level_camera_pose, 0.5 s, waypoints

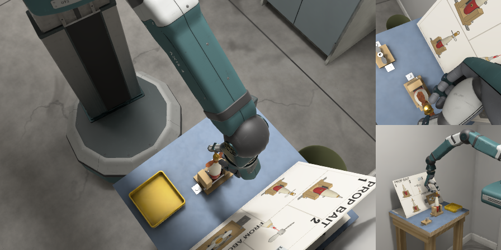R 64 838 267, -50 80 34, 66 61 -45, 21, tips 15 8 124, 20 44 118, 5 44 116. Camera 1022, -2 92 39, 100 2 0
R516709317450580534566561455021t500500500i500500500m500500500

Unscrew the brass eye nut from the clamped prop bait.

R511709314511580559485560422021m500499500
